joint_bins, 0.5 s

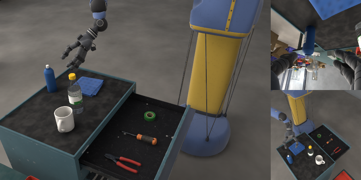R joints 90 77 -103 108 -44 -48 47, 824 -678 272, 67 -42 -61, 54 84 0, 92, tips 0 -58 177, 15 57 178, -15 57 178. Torso joints 771. Camera 1746 126 922, -75 -33 -58, -41 91 2

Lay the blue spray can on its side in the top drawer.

116 124 125 116 147 121 126 155 128 128 128 128 128 128 128 128 128 128
